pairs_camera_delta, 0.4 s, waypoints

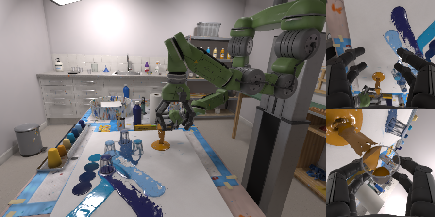R -17 90 1039, -80 37 48, -59 -66 -47, 45, tips 18 -30 146, 18 31 146, -18 30 146, -18 -28 146. L 39 57 617, -3 95 31, -99 2 -16, 63, tips 19 39 146, 18 -39 146, -18 -39 146, -18 39 146. Base. Camera 559, 3 -95 -31

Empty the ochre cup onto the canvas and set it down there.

R: position x=+1 y=-8 z=-13 rotation rx=+13.9 ry=-10.5 rz=+5.8 grip=-15 thumb thumb_x=+0 thumb_y=+10 thumb_z=-2 index index_x=+0 index_y=-15 index_z=-3 middle middle_x=+0 middle_y=-14 middle_z=-3 ring ring_x=+0 ring_y=+12 ring_z=-3 | L: position x=-11 y=-20 z=+34 rotation rx=+0.2 ry=+0.8 rz=+0.1 grip=+1 thumb thumb_x=+0 thumb_y=+0 thumb_z=+0 index index_x=+0 index_y=+0 index_z=+0 middle middle_x=+0 middle_y=+1 middle_z=+0 ring ring_x=+0 ring_y=+0 ring_z=+0 | base forward=+0 left=+0 turn_left=+0.0
